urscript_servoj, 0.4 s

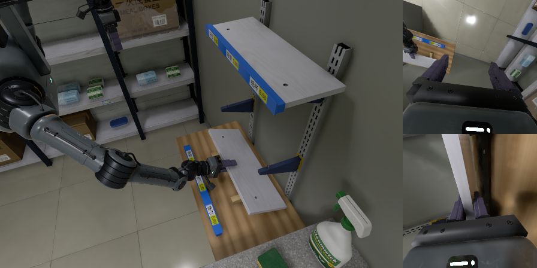R joints 55 49 -112 65 36 -28 6, 666 -448 79, 95 -14 -29, -28 4 -96, 22. L joints 165 7 -132 107 -36 63 -167, 390 34 544, 0 0 -100, 0 100 0, 94. Torso joints 438. Base. Camera 326 -985 954, 25 65 -72, 90 -44 -8
servoj([0.9647, 0.8559, -1.9624, 1.1394, 0.6262, -0.4858, 0.1052]) # right
rq_move(196) # right
servoj([2.8785, 0.1139, -2.3049, 1.8613, -0.6314, 1.1029, -2.9117]) # left
rq_move(0) # left
set_torso([0.438])
set_base([0.000, 0.000, 0.0000])

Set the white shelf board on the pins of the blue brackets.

servoj([1.0093, 1.1164, -1.9923, 1.6026, 0.7887, -0.5931, -0.1397]) # right
rq_move(255) # right
servoj([2.8766, 0.1120, -2.3051, 1.8592, -0.6311, 1.1017, -2.9115]) # left
set_base([0.000, 0.000, -0.0004])
